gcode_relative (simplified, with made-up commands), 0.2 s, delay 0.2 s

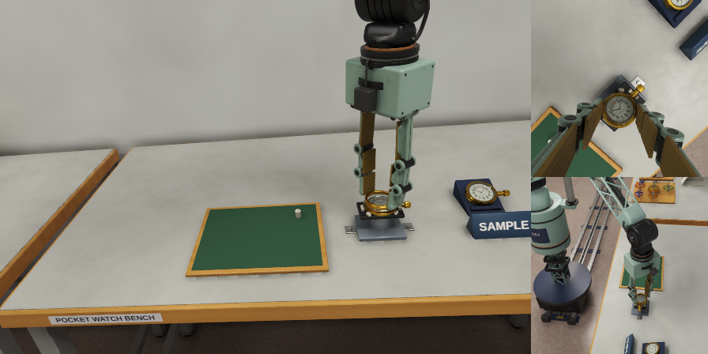R 667 720 95, 0 0 -100, 59 -80 0, 57. Camera 515 73 489, -9 87 -48, 99 5 -9

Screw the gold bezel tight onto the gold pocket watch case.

G91 G1 X0.1 Y0.0 Z-1.5 A0.0 B0.0 C0.0 S53.5
